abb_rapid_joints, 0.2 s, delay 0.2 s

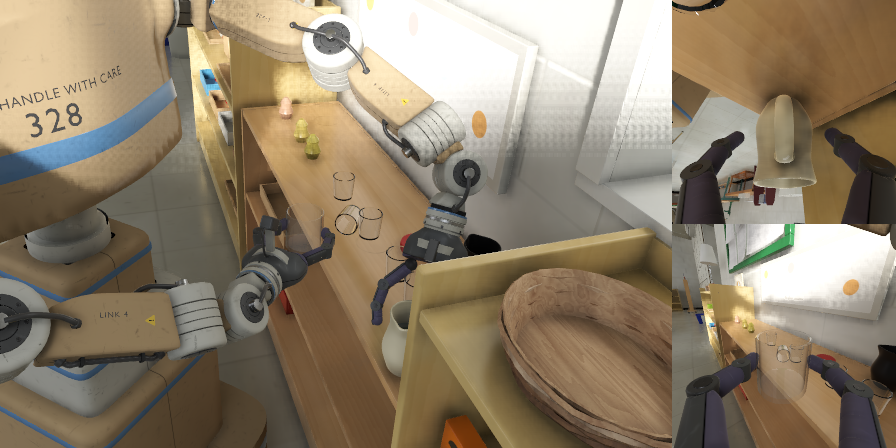R joints 51 9 -79 70 -20 30 128, 350 157 139, -12 99 -5, 99 12 0, 51, tips 0 -35 146, 0 33 146. L joints 88 5 -132 31 -25 53 -28, 559 112 61, 0 -54 -84, 100 1 -1, 94, tips 0 56 146, 0 -55 147. Torso joints 346. Camera 734 -549 655, -36 77 -53, 89 45 4
T_ROB_R: MoveAbsJ [51.1,8.6,-79.3,70.4,-20.2,30.3,128.0], vmax, fine, tool0;
T_ROB_R: g_MoveTo 50.9;
T_ROB_R: Set_thumb [0.0,-34.9,145.6];
T_ROB_R: Set_index [0.0,32.6,146.2];
T_ROB_L: MoveAbsJ [88.0,4.7,-131.9,31.3,-24.8,52.8,-27.9], vmax, fine, tool0;
T_ROB_L: g_MoveTo 93.8;
T_ROB_L: Set_thumb [0.0,55.7,145.8];
T_ROB_L: Set_index [0.0,-54.7,146.9];
Set_torso [346.5];

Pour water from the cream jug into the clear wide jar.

T_ROB_R: g_MoveTo 35.4;
T_ROB_R: Set_thumb [0.0,-10.9,138.8];
T_ROB_R: Set_index [0.0,-5.5,130.6];
T_ROB_L: MoveAbsJ [84.6,1.7,-133.3,25.6,-22.5,53.8,-26.5], vmax, fine, tool0;
T_ROB_L: g_MoveTo 94.2;
T_ROB_L: Set_thumb [0.0,55.9,145.8];
T_ROB_L: Set_index [0.0,-54.5,146.8];
